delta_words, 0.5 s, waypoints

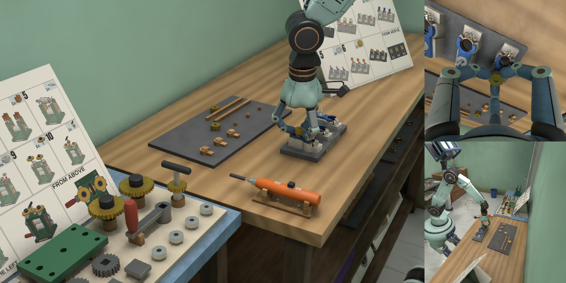R 195 537 1077, 4 99 11, -64 11 -76, 19, tips 0 -16 131, 17 8 130, -16 9 132. Base. Camera 584, -1 46 89, 100 2 0

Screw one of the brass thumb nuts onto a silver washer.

R up 2 near 1 tipaway 0 close 15t500506497i490498496m511493493 B500500500
